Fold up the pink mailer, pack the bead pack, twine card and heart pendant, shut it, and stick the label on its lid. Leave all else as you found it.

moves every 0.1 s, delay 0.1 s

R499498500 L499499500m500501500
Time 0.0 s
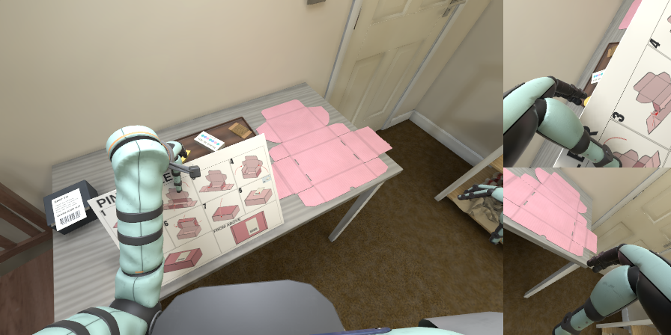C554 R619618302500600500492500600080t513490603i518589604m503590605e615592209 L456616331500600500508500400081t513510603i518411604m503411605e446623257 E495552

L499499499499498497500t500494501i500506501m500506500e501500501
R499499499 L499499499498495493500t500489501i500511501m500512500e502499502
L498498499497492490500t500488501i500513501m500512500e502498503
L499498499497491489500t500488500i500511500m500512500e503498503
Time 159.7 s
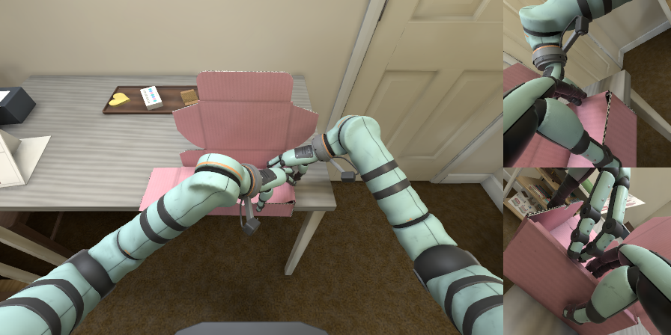C552 R519625337476597501403476505045t513511605i518568605m504568605e581608275 L512617319515598512422520441081t513511603i517410604m503412605e427612274 E500543

R500500500500499495500t500509500i499500500e496498505 Lm502508502
R501502500500498492500t500503500i500498500 Lm502507502
R501502500500498490500t500504499i500495499m500497499
R501502501499498490500t500505499i500493499m500495499
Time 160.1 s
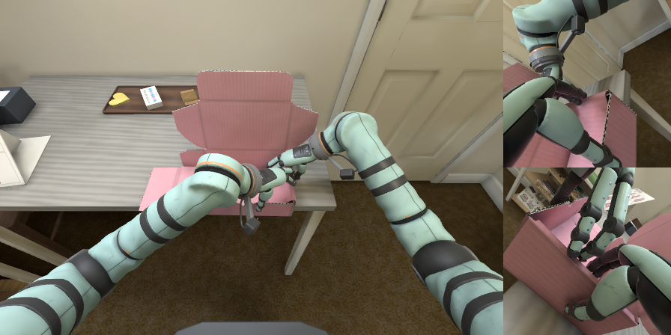C552 R519626337485599501401485503040t513515605i517568605m504568605e581607277 L512617319515598512422519441081t512511603i517410604m504411605e427612274 E500543

R501502500499498490500
R501501500500498490500t500504499i500495500m500496500
R501502501500498490500t500504499
R501502501500498492500i500496500m500498500
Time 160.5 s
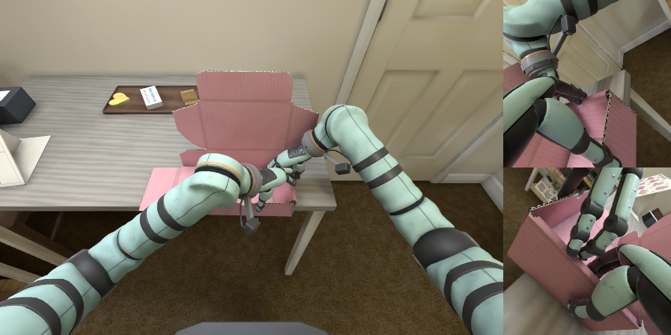C552 R520627338502600500400502500030t514519604i517562605m504563604e580602282 L512617319515598512422519441081t512511603i517410604m504410605e427612274 E500543

R502501500t499504500i500496500m500497500 L500502499
R502499499500499502500t500504500i500496500
R502498499500500505500 L501501499m500508501
R503498500500500506500t500505499i500494499m500497500
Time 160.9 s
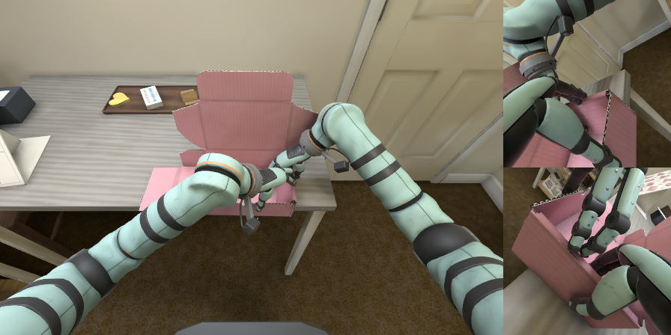C552 R521627338502600500400502498026t513522604i517561605m504561605e581601282 L512617319515598512422519441081t512511603i517410604m504411605e428612274 E500543

R503498500500500507500t500506499i500493499m500496500
R502498499500500507500t500506499i500492499 L500501498
R502498499500500507500t500507499i500492499m500496499
R502497499500500507500t500508498i500492498m500495499 L500501499499501501500
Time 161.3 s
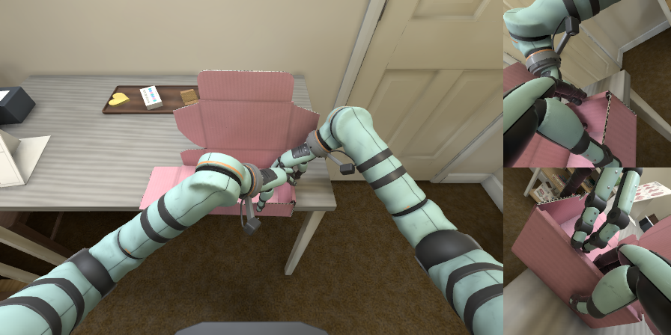C552 R521627338492600500400492498021t514525603i518558605m504558605e581603280 L512616318515598511422519441081t512511603i517410604m503411605e428612274 E500543

R502497499500500506500t500510498i500491498m500495499 Lm501506501
R502497499500500505500t500511497i499490497m500495499 L499501499
R501498499500500504500t500512496i499490497
Rt500513496i499488497m500494498 L499498498
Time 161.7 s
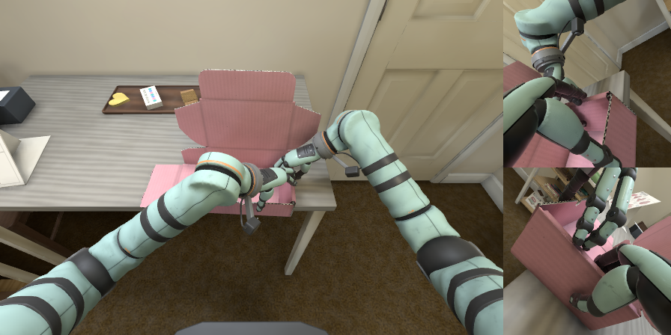C552 R522627338483598500402483498017t514526603i517556605m504556605e582605277 L512616318515598511421519441081t512511603i517410604m504412605e427611274 E500543

Rt500514496 L499489497m500505501
R500498499500500498500t501515495i500487496m500493498 L496481497499501501500m500503501e503494508
R499499499500500495500t501517494i500486496 L486480499499503502500m500496500
R498501499501499492500t501518493i500486495m500493497 L474483502498506503500m500495499
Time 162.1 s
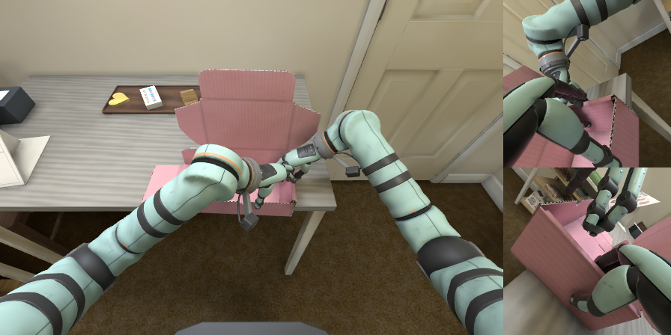C552 R522627337485599500401485499017t513526604i517556605m503555605e582605277 L511611317514599510420517442081t512510603i517410604m504416606e428610276 E500543

R497501499501499491500t501520493i500485495 L461487505497509505500m500495499
R498502499500499490500 L452490507497511506500
R498503499500499490500t501523491i499485495m501493498 L449490509497513506500e463479503
R499504499500499490500 L449491510496513506500e466479501
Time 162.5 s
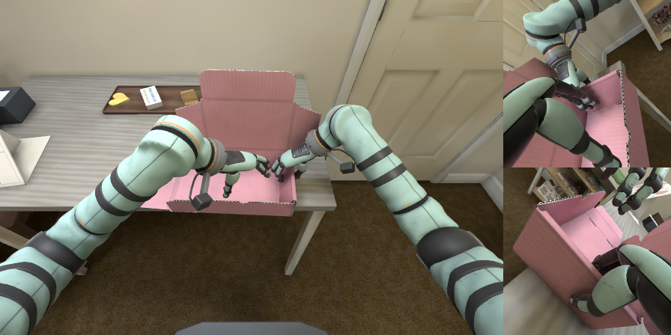C552 R522627338498600500400498497016t514525604i518554605m503554604e582602281 L493606320507600505412509454081t512510603i517410604m504411605e415603279 E500543

R500505499500499490500t502526489i499485495 L450494510496512507500e468480499
R500506499500499490500 L450498512497511507500e473482497
R500507499500499489500t502529487i500485495 L451505515498510507500e478486495
R501508499500499489500 L453510517498509508500e482489495
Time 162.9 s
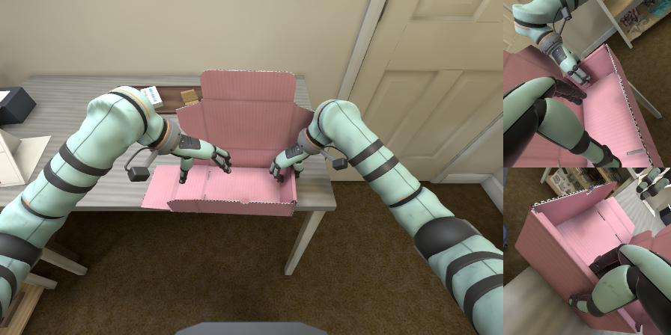C552 R522627338512599501401512496017t514524605i517553604m504554604e581599284 L470605326498600500405499470081t512510603i517410604m504410605e401595279 E500543

R501509499500499489500i500483494m500492498 L454513517498508508500e486491497
R502510499500499489500t503532486 L455513518499508508500e489492497
R503510499500498488500t503534484i499482493m500491497 L455513518499508508500e492492499
R503510498500498488500 L455513517499508508500
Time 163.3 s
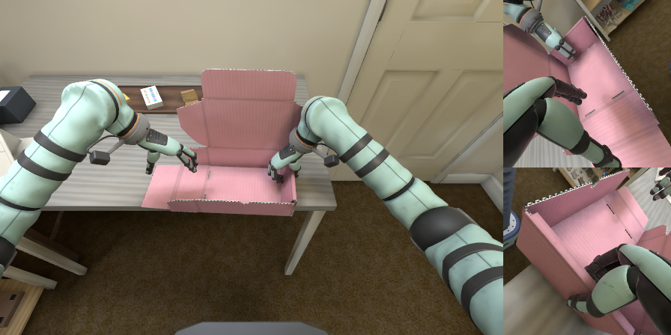C552 R521628338525597501403525495016t514523605i518552604m504552603e579596288 L449611333488599499402488483081t512510603i517410604m504410605e395591276 E500543

R501510499500499489500 L455513517499508508500
R499507499501499491500t503528486i500485494m500496499 L457512516499508507500
R500506499501499494500t503530485 L465510513499506506500
Rt503531484i501484493m500495498 L475508510500504505500
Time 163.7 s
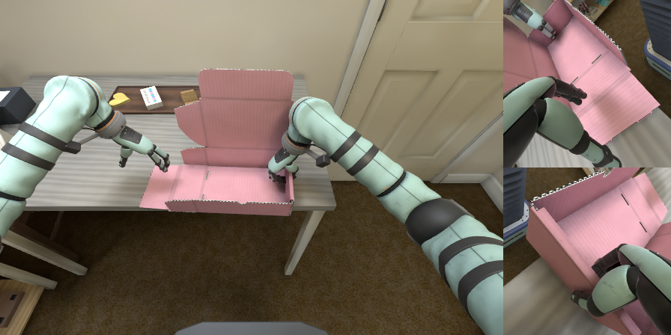C552 R522629338537593503407537494005t514529602i514547602m504547602e576594290 L429617340478598499403478496081t512510603i517410604m504410605e391587277 E500543

Rt504532483 L488503505
L497500501
L500499500500500501500
hold
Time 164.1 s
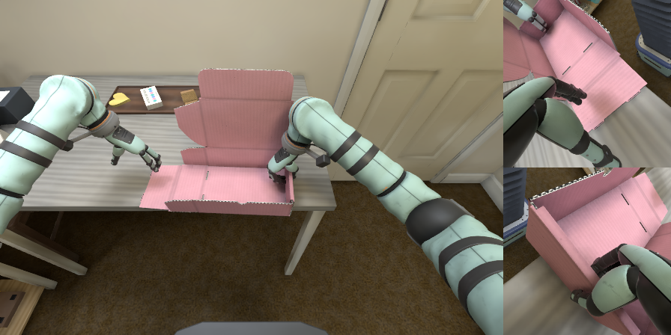C552 R522629338537593503407537494005t515530603i517547603m503547602e576594290 L424619342475597500403475498081t512510603i517410604m504410605e391586277 E500543

hold
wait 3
L500500501
hold
hold
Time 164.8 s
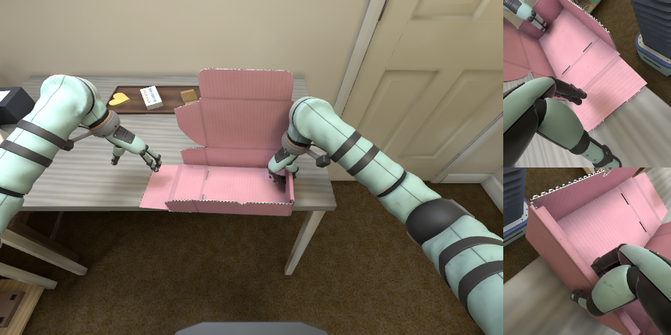C552 R522629338536593503407537494005t515530603i517547603m503547602e576594290 L424619342474597500403474498081t512510603i517410604m504410605e391586278 E500543

R500507499499500496500e492503500
R500507499499500495500
R500508498499500494500
R499509498499499494500 L500499500
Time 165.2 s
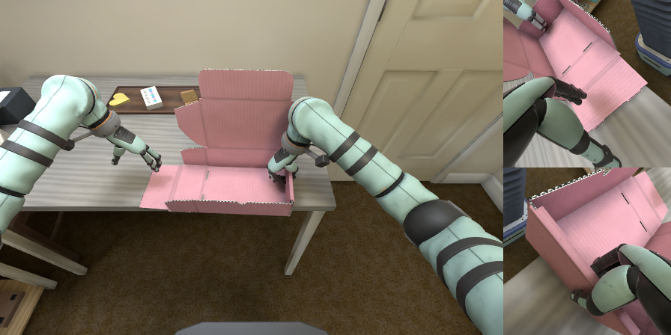C552 R522629338538593503408538494005t515530602i517547603m503547602e575594290 L424619342474597500403474498081t512510603i517410604m504410605e392586278 E500543

R499509498500499494500
R499510498500500493500
R500510498499500493500
hold
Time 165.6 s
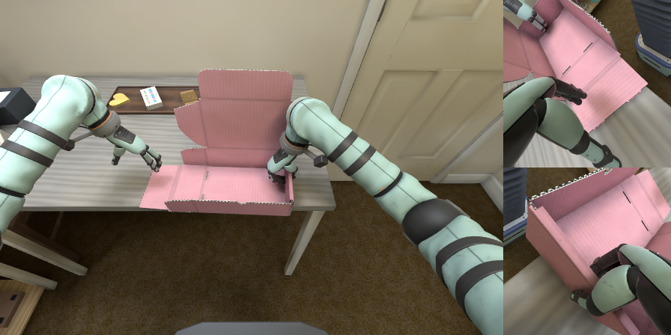C552 R521629339539592504408539494005t515529602i517548603m503548602e574594291 L424619342474597500403474498081t512510603i517410604m504410605e391586278 E500543

hold
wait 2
R499507499499500495500
R499505499500500497500
R499502500500500497500
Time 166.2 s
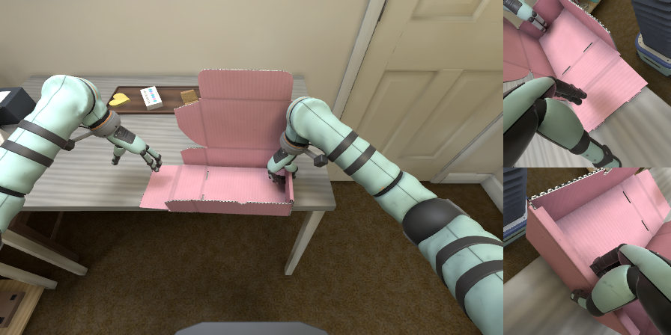C552 R521629339538592503408539494005t515530602i517548603m503548602e575594291 L424619342474597500403474498081t512510603i517410604m504410605e391586278 E500543

R499500500500499498500
R500500499i499481491m501493497
R501501497500498497500
R501501496
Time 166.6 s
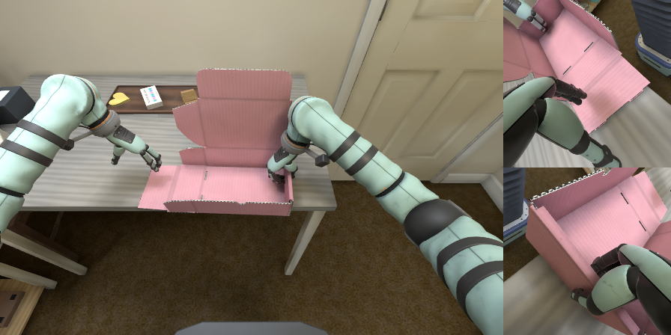C552 R521629338537593504407537494005t515531602i518549603m503549603e576594289 L424619342474597500403474498081t512510603i517410604m504410605e392586277 E500543

R501501496500498497500
R501501496500497498500
R501501496 L501499499
R501501496500498497500
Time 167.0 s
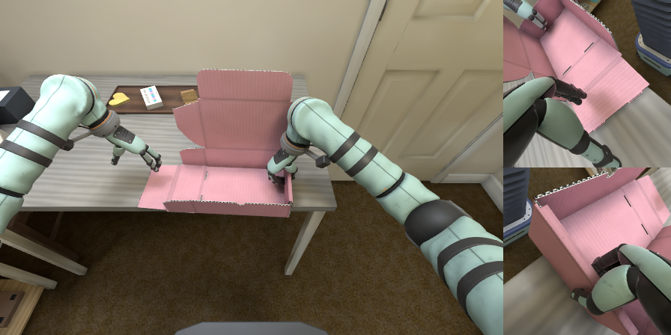C552 R521629337537593505408537491005t516531602i517549604m504549603e576594289 L424619342474597500403474498081t512510603i517410604m504410605e392586277 E500543

R500501497500497497500
hold
R501501498
hold
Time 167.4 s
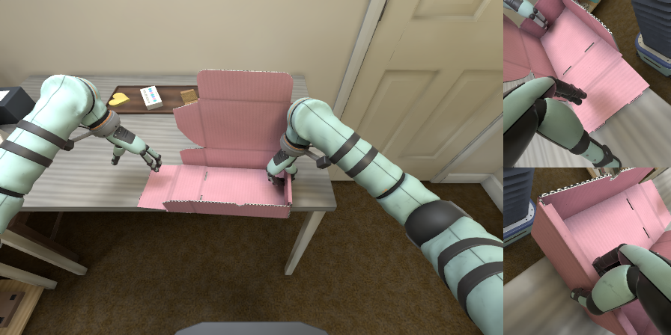C552 R521629336537593506408537489005t516531602i517549604m504548603e576594289 L424619342474597500403474498081t512510603i517410604m504410605e392586277 E500543

hold
L502500501502491498500
L503502503504482497500e501514491
L503503503506478496500
L503504504506476496500
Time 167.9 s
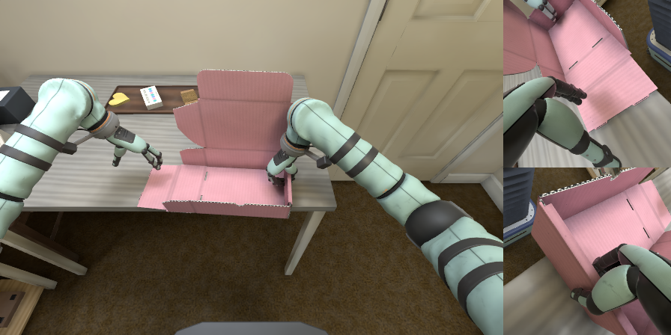C552 R521629336537593506408537489005t516531602i517549604m504548603e576594289 L425620343477597499404477484081t512510603i517410604m504410605e391588275 E500543

L503504504506475496500
L503503504506475495500
L504503504506475495500
L504504503506476496500e505516487
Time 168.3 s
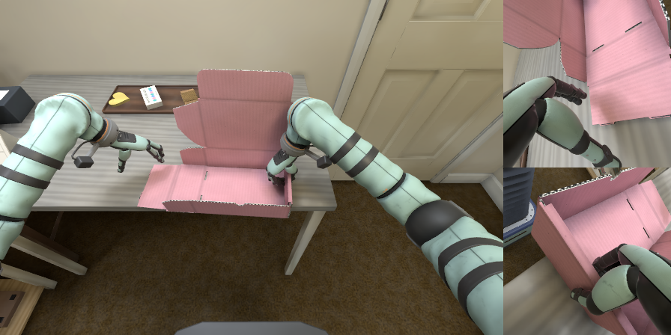C552 R521628336537593506408537489005t516531602i517549604m504548603e576594289 L426622345484599500416486448081t512510603i517410604m504410605e390594268 E500543

L504504503507476496500e507517487
L504505503506476496500e508516489
L503509503505481497500
L502515502504486497500
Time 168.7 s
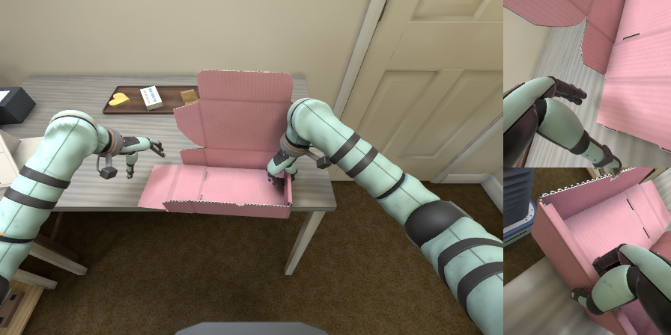C552 R521629336537593506408537489005t516531602i517549604m504548603e576594289 L428625347490599504441497419081t512510603i517410604m504410605e393601263 E500543

L502518500
L502517498501498500500
L504511495
L506503493
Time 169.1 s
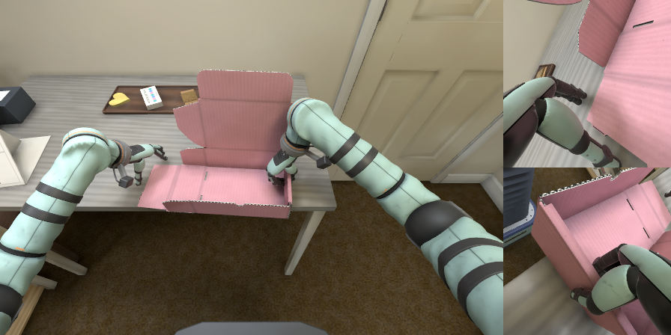C552 R521629336537593506408537489005t516531602i517549604m504548603e576594289 L429632348492599506452501412081t512510603i517410604m504410605e396606259 E500543

Rt501530484i499480490m500492496 L504499492500499500500
L501499490499498500500
R501501498 L500499490500498500500
L501499491500498500500
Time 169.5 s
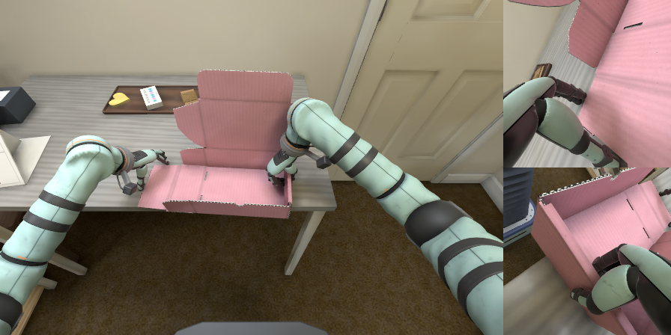C552 R521629336537593506408537489005t516531603i518549604m504548603e576594289 L430633344492599506454501411081t512510603i517410604m504409605e395608256 E500543

L501499491500498500500i501501501
L500499490500497500500i501502501
L500499490i501503501
L500497492499498501500t501500500
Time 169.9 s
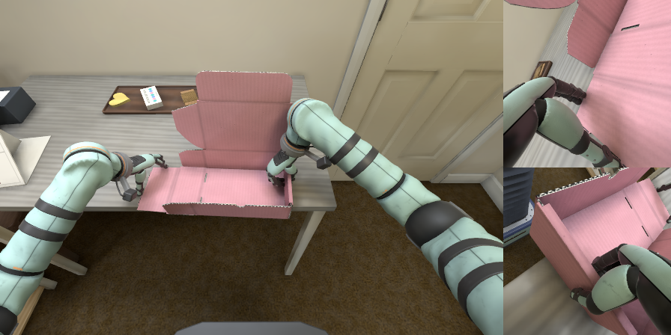C552 R521629336537593506408537489005t516531603i518549604m504548603e576595289 L430633341492599506457502410081t512510603i518409604m504410605e395609253 E500543

L498486497499499501500
L496475501499503501500i500502501
L496477501497511501500i500499500
L496484499495519503500e491484514
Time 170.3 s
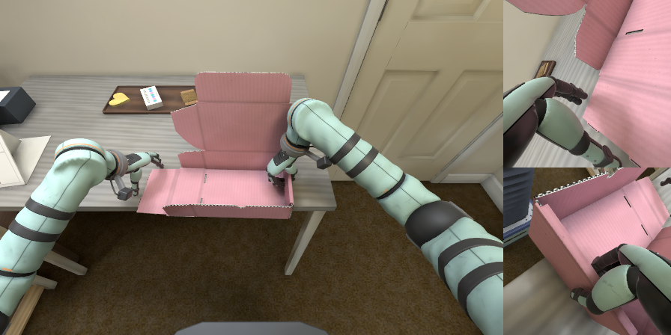C552 R521629336537593506408537489005t516531603i518549604m504548603e576595289 L429628339490599505457500410081t513510603i518412604m504410605e392607254 E500543

L495490498495523504500
L496492498495524504500
L497493498494524503500
L496494498494524503500
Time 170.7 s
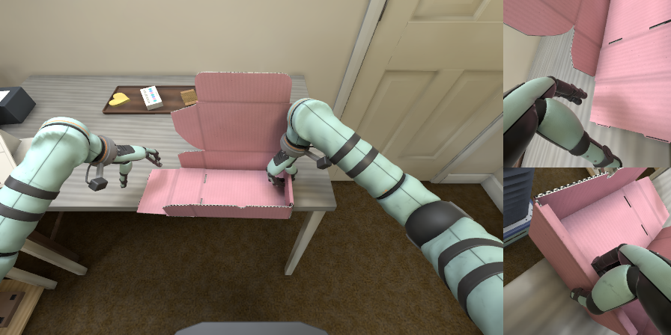C552 R521629336537593506408537489005t516531603i518549604m504548603e576595289 L427623339485599501427490432081t513510603i518411604m504410605e387597261 E500543

L496494498494523504500
L497494497494523504500e502488517
L496494497494524504500e504489517
L496495497494523504500
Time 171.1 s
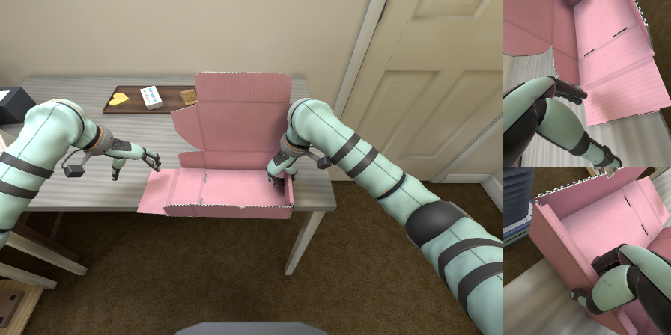C552 R521629336537593506408537489005t516531603i518549604m504548603e576595289 L425621338481598499410482460081t513510603i518411604m504410605e387593266 E500543

L497494498495521504500
L498495498496518503500
L499497498498510502500
L500498498499503501500
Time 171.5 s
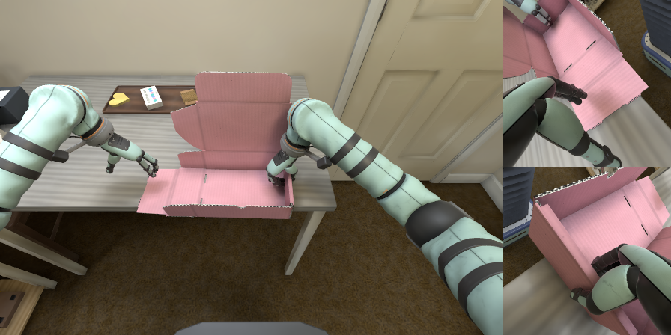C552 R521629336537593506408537489005t516531603i518549604m504548603e576595289 L423619337475597499403475493081t513510603i518411604m504410605e388587272 E500543

L500498499
R501501498499500497500
hold
hold
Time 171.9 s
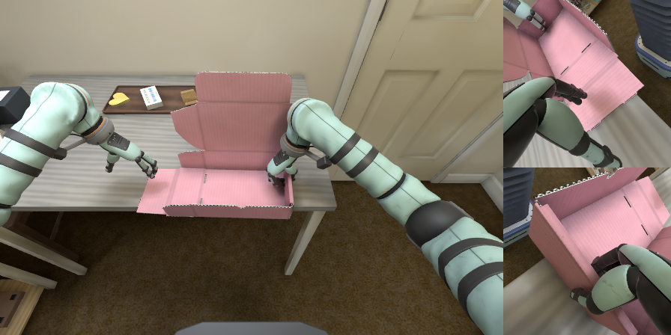C552 R521629336537593506408537489005t516531603i518549604m504548603e576594289 L423619337474597499404474495081t513510603i518411604m504410605e388587273 E500543

hold
hold
R501501499 L501498499
L501498498
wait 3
Lt504498501i500498499
Lt528480501i501492497m500493499
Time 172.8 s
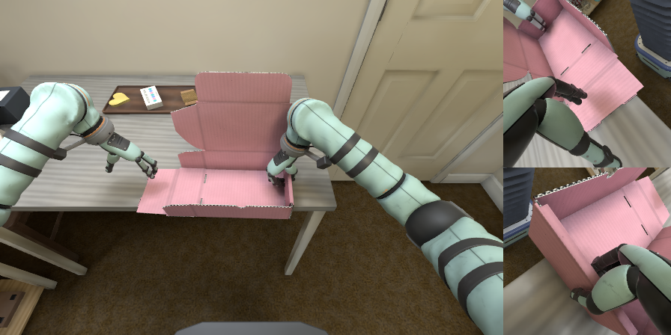C552 R521629336537593506408537489005t516531603i518549604m504548603e576594289 L423619336474597499404474495081t514510603i518411604m504410605e388587272 E500543

Lt547455491i503479488m500484496
Lt544432474i504471480m500473489
Lt514425461i503477481m500472486
Lt488443467i502488488
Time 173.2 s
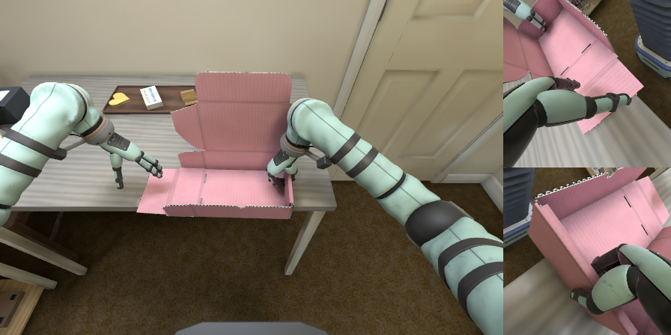C552 R521629336537593506408537489005t516531603i518549604m504548603e576594289 L423619336474597499404474495058t566458589i521388590m504388599e388587272 E500543

Lm500490492
Li501497496m500495494
Lt493495498m500495494
R501499499500500500500 Lm500497496
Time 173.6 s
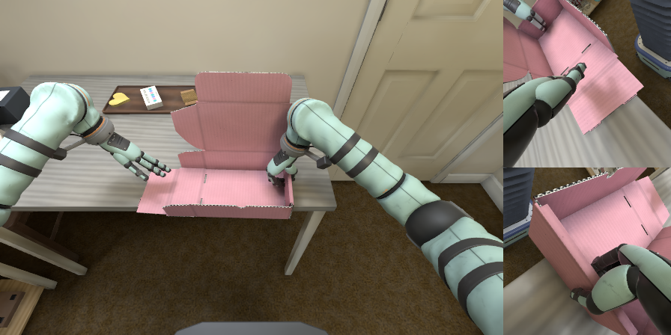C552 R521629336537593506408537489005t516531603i518549604m504548603e576594289 L423619336474597499404474495024t549414563i522383585m504373588e388587272 E500543

hold
hold
R500499499 Lm500499498
R501498499500500500500 Lm500498497
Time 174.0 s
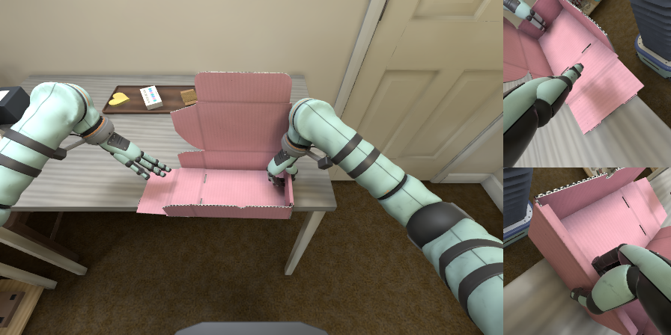C552 R521629336535593506407536489005t516531603i518549604m504548603e577595288 L423619336474597499404474495023t547413563i522382585m504373588e388587272 E500543

hold
hold
hold
Rt500521490i498485493m500494497
Rt500506498i499496498m500498499
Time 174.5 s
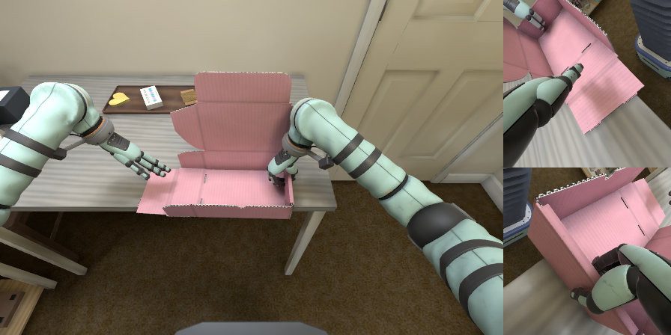C552 R521628336534594506407535489005t516531603i518549604m504548603e577595288 L423619336474597499404474495023t547413563i522382585m504373588e388587272 E500543

Rt500499500i501501500m500501500
R500499499t500499500i501502500m500502500
Rt500499500i501502500m500502500
Rt500498499i501502500m500503500
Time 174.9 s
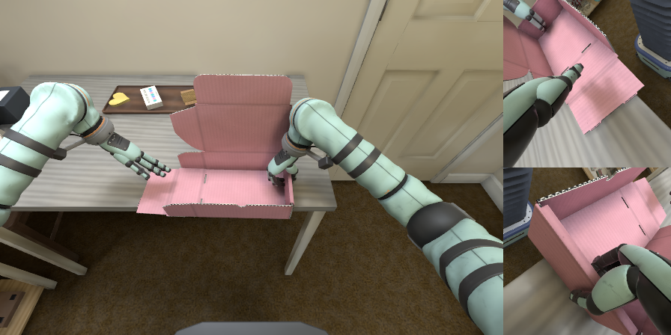C552 R521628336535594506407535489009t516529603i518551604m504550603e577595288 L423619336474597499404474495023t547413563i522382585m504373588e388587272 E500543

Rt499492500i501507501m500507501
Rt498488501i500511502m500508502
Rt498491501i499510501m500507501
Rt498495501i499504500m500505501
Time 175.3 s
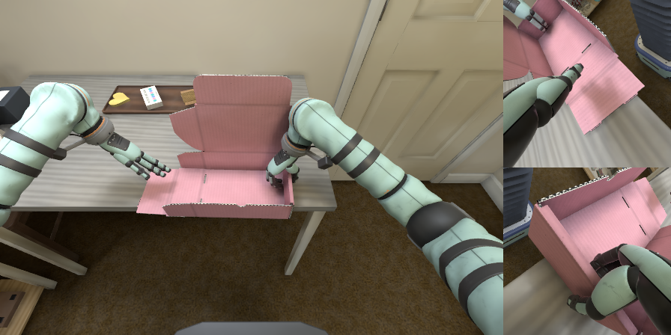C552 R521628336535593506407536489025t515520604i519560605m504557604e577595289 L423619336474597499404474495023t547413563i522382585m504373588e388587272 E500543

R501496498i499500500 L501498499
R501487498499503500500
R501476497499506504500t499498500i500501500m500503500
R499463496499509510500
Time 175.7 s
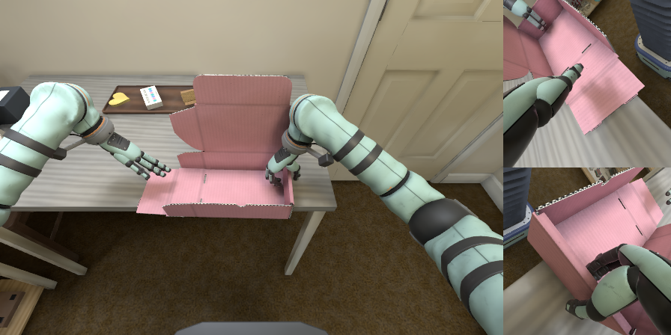C552 R521625336535594504407535492031t513517604i518562605m504561605e578593289 L423619336474597499404474495023t547413563i522382585m504373588e388587272 E500543

R493458495499512511500
R477471492499514504500e492490509
R462489489499513497500e476494512
R460506489499511495500e471500509
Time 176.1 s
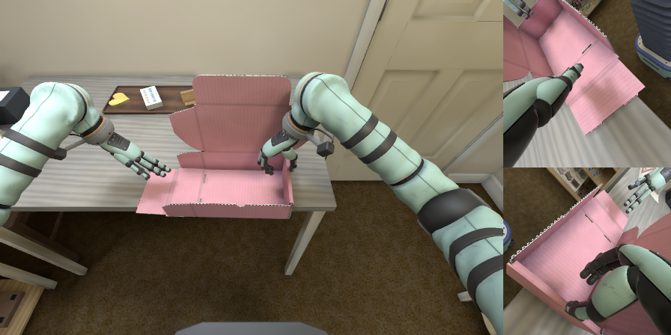C552 R511612332527596497404527511035t513516604i518563605m504563605e576588293 L423619336474597499404474495023t547413563i522382585m504373588e388587272 E500543

R468520491499509496500
R484532494
R497537497500501500500
R502529498
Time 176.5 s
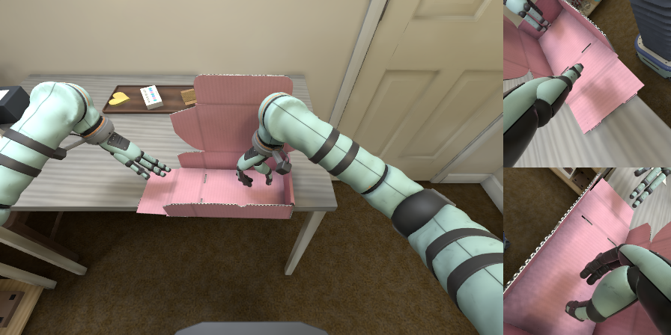C552 R502624330531595493407531519035t513516604i518563605m504563605e570594291 L423619336474597499404474495023t547413563i522382585m504373588e388586272 E500543

R502519499
R500514499
R500510499
R502506499i500502501
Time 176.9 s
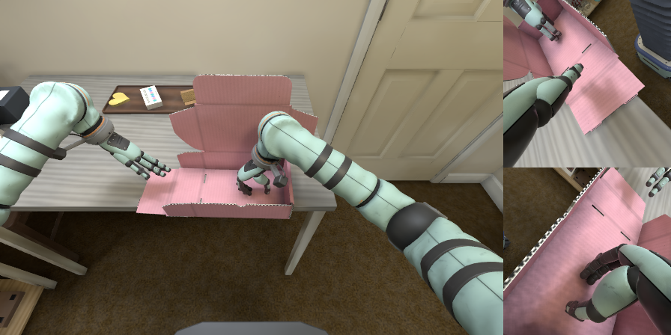C552 R502631330530595493407531519033t513516604i518561604m504562604e569597289 L423619336474597499404474495023t547413563i522382585m504373588e388587272 E500543

Rm500502501
Ri500505502
Ri500506502m499503502
Ri500507502m499504502 L500500502
Ri501508502 L493506513500499500500
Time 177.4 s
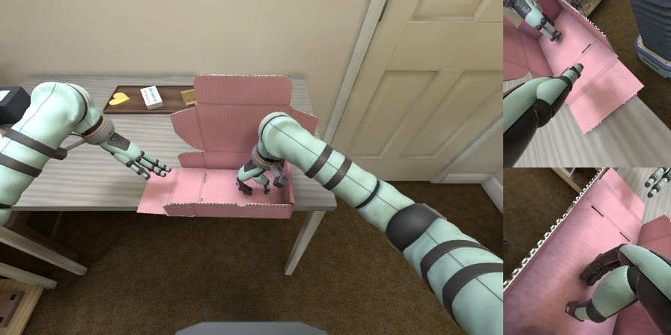C552 R502631330529595494406530519032t513516604i517559605m504561604e569597289 L423619337474597499404474495023t547413563i522382585m504373588e388587273 E500543

Ri501509501 L488511526
Ri501509501m500504501 L490513539500499500500
Ri501510501m500505501 L498513545
L514510537
